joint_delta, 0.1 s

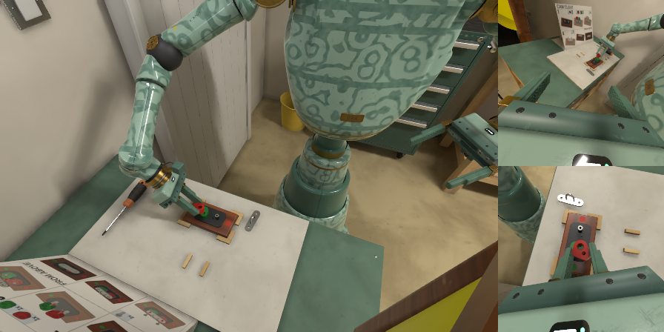R joints 15 62 -40 71 135 -73 78, 353 -401 83, 8 63 -77, 98 10 18, 31. L joints -19 46 -1 138 101 -58 152, 303 143 306, 34 -86 -39, -92 -38 5, 110. Torso joints 455. Base. Camera 725 -185 709, -65 -11 -75, -15 99 -1

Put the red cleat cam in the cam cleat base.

R525485475471537471611469 L500500500500500500500500 B500500500
